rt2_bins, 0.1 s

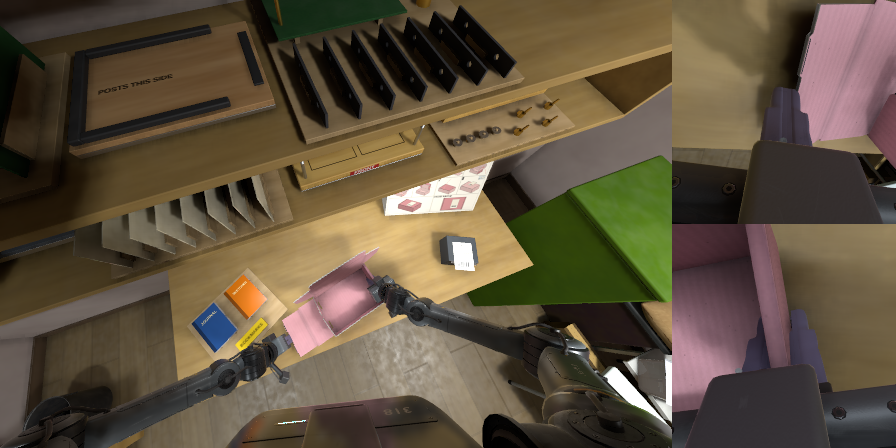R 321 -161 23, 44 23 -87, 46 -89 1, 13. L 131 182 42, 16 -30 -94, 44 -83 34, 0. Base. Head -5 69. Camera 216 -5 972, 36 -3 -93, -9 -100 0

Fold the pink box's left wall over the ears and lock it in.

0 128 128 128 128 128 128 245 130 124 132 121 125 128 255 128 128 128 128 128
